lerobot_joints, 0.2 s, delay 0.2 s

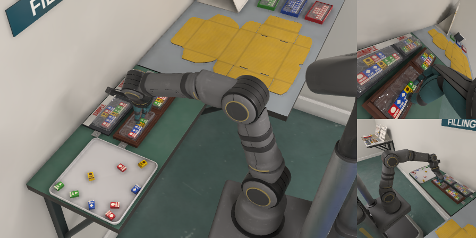R joints 13 13 0 101 -29 62 100, 465 -154 848, 14 18 -97, -12 -97 -20, 13, tips 12 21 104, 13 57 105, 5 36 62. Torso joints 373. Base. Camera 72 717 1829, 21 -66 -72, -95 -31 1
{"j1.pos": 12.5, "j2.pos": 12.5, "j3.pos": 0.2, "j4.pos": 100.7, "j5.pos": -28.8, "j6.pos": 61.6, "j7.pos": 100.1, "grip.pos": 16, "thumb_x.pos": 12.2, "thumb_y.pos": 21.2, "thumb_z.pos": 104.1, "index_x.pos": 12.9, "index_y.pos": 57.2, "index_z.pos": 105.3, "middle_x.pos": 5.2, "middle_y.pos": 36.3, "middle_z.pos": 62.0, "t1.pos": 373.0, "forward.pos": 0.0, "left.pos": 0.0, "turn_left.pos": 0.0}

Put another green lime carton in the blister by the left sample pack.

{"j1.pos": 2.0, "j2.pos": 15.1, "j3.pos": 6.3, "j4.pos": 97.4, "j5.pos": -34.1, "j6.pos": 66.6, "j7.pos": 102.5, "grip.pos": 17, "thumb_x.pos": 12.2, "thumb_y.pos": 20.9, "thumb_z.pos": 104.1, "index_x.pos": 12.8, "index_y.pos": 56.9, "index_z.pos": 105.2, "middle_x.pos": 4.8, "middle_y.pos": 37.1, "middle_z.pos": 61.5, "t1.pos": 373.0, "forward.pos": 0.0, "left.pos": -0.1, "turn_left.pos": 0.0}
